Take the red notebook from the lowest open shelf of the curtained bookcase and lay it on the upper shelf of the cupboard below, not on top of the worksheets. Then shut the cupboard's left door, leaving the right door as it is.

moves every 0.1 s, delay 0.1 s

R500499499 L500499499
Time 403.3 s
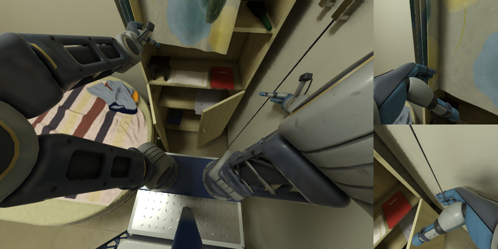C560 R582594338449547572585541534081t513490603i518589604m503590605r489590602e532514256 L461558380546552572566534433081t513510603i518411604m503411605r489410602e447517253

R500501499 L500501499
R500506499e500507500 L500506499e500507500
R500514499e500515500 L500514499e500515500
R500520499e500520500 L500520499e500520500
R500524499e503521503 L500524499e498521502
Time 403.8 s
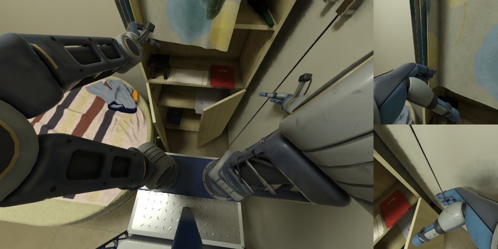C560 R587596338449547572585541533081t513490603i518589604m503590605r489590602e536515256 L467561381547552571565534432081t513510603i518411604m503411605r489410602e452518254

R500524499e503521503 L500524499e498521502
R500521499e501521501 L500521499e500521501
R500519499e500521500 L499519499e501521500
R500519500e500521500 L499519499e500521500
R500521500e501521500 L500520499e500521501
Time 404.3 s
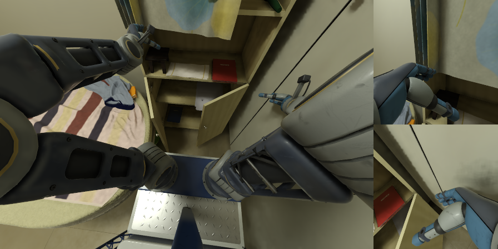C561 R586601338449547572585541533081t513490603i518589604m503590605r489590602e535519258 L465566381547552571565534432081t513510603i518411604m503411605r489410602e449522255

R500521499e500521500 L500520499e500521500
R499520499e499521500 L500520499e500521500
R499519499e499521499 L500519499e500521500
R500520499e500521500 L500520499e500521500
R500519499e500521499 L500519499e501521500
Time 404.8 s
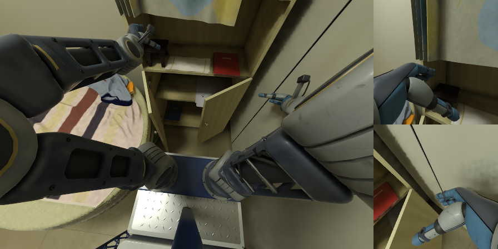C561 R583603342448547571585541534081t513490603i518589604m503590605r489590602e534522261 L462568383546552572566534433081t513510603i518411604m503411605r489410602e448526257

R500515499e497521497 L500515500e502521498
R500508499e496516496 L500508500e502516498
L500502499
hold
hold
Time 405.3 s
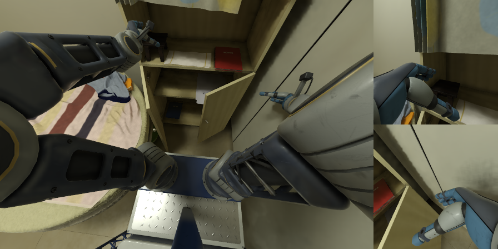C561 R590594339448547571584541535081t513490603i518589604m503590605r489590602e540515257 L469558380545552572567534434081t513510603i518411604m503411605r489410602e456518252

hold
hold
R500500500
R500500501500501501500
R500500502500502502500
R499500504499503503500
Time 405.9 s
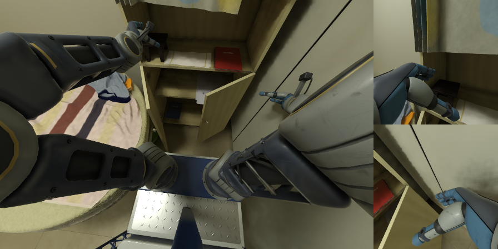C561 R583597341449547572585542533081t513490603i518589604m503590605r489590602e533518258 L462562382546552572566534433081t513510603i518411604m503411605r489410602e449521255

R498500506499505505500
R498500508499506506500
R498500510498508507500
R498499512498510508500
R497499513499511509500
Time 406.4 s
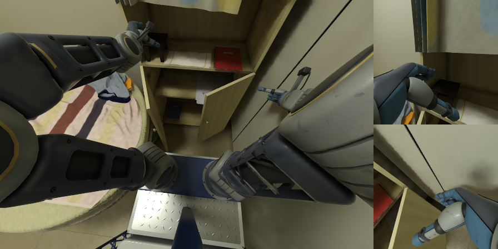C561 R583598346453543577583552522081t513490603i518589604m503590605r489590602e533518259 L462562382546552572566534433081t513510603i518411604m503411605r489410602e449521255

R496499515499512510500
R495498516500513511500
R495497518501515511500
R494496519501516511500
R493495519502516511500
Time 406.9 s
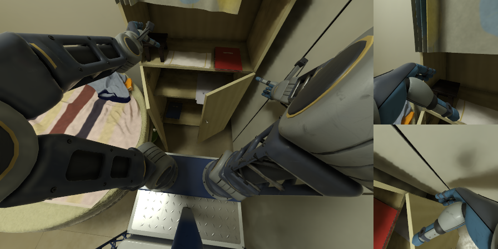C561 R581597355465536587574567502081t513490603i518589604m503590605r489590602e534518261 L462562382546552572566534433081t513510603i518411604m503411605r489410602e449521255

R492494519504517511500
R490493520505518512500
R489491520507518512500
R488490519508517512500
R486489518509517513500
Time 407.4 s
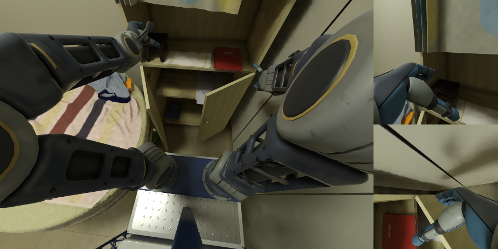C561 R577593365486524596558580488081t513490603i518589604m503590605r489590602e534518264 L462562382546552572566534433081t513510603i518411604m503411605r489410602e449521255

R485488518509516513500
R484488517510515512500
R484488515510514512500
R483488513511512512500e497500503
R483488512512511512500e496500503
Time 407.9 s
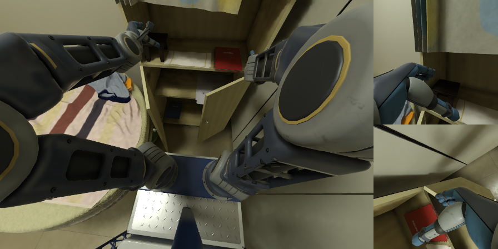C561 R569587376513505599532594491081t513490603i518589604m503590605r489590602e533518266 L462562382546552572566534433081t513510603i518411604m503411605r489410602e449521255

R483488510511510512500
R483489509510509511500
R485490507509508510500
R487492506508506508500
R489493505507505507500
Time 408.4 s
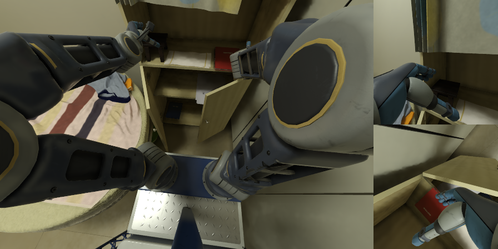C561 R561581381530491595513599506081t513490603i518589604m503590605r489590602e532518267 L462562382546552572566534433081t513510603i518411604m503411605r489410602e449521255

R491494503506504506500
R494496501504502504500
R496498500502501502500
hold
R500499500
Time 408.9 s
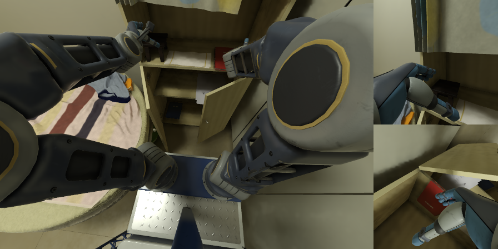C561 R558579382536486592505599513081t513490603i518589604m503590605r489590602e532518268 L462562382546552572566534433081t513510603i518411604m503411605r489410602e449521255

hold
hold
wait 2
R500498498
hold
hold
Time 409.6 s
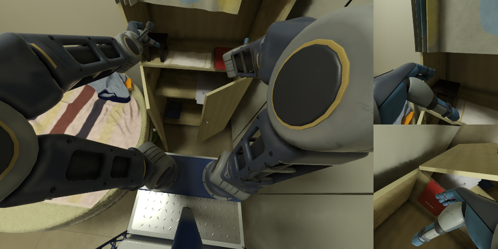C561 R558579382536486592505599513081t513490603i518589604m503590605r489590602e532518268 L462562382546552572566534433081t513510603i518411604m503411605r489410602e449521255

R500499499
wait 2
Ri501511495m500513497r499513495
Ri502510496m500519494r498517492
Ri502510495m500519493r498515493
Ri501510494m500518490
Rm500514491
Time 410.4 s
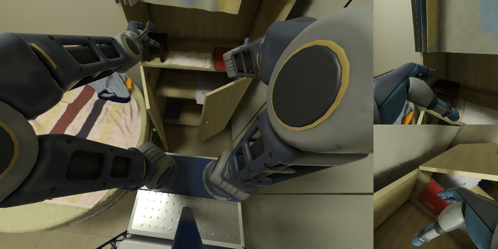C561 R558579382536486592505599513081t513490603i519598600m503606601r488605596e532518267 L462562382546552572566534433081t513510603i518411604m503411605r489410602e449521255

Rm500511493
Rm501507495
Rm501505497
Rm500505497
Rm500504497
